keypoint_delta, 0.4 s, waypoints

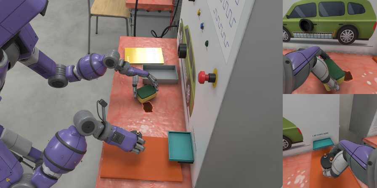R 9 839 663, 34 79 51, 83 0 -55, 46, tips 15 14 124, 21 74 126, 3 75 125, -13 67 122. L 57 905 998, 32 81 -48, -92 15 -37, 89, tips 15 7 124, 21 -97 126, 4 -97 125, -13 -93 121. Camera 1772, 3 68 74, 100 -4 0

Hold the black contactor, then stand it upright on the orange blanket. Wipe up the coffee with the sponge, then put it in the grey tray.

R501499499511500492488500508t503534491i499479495m501489497r500497499 L500520485504499502496501499t500497501i500501500m500501500r500501500
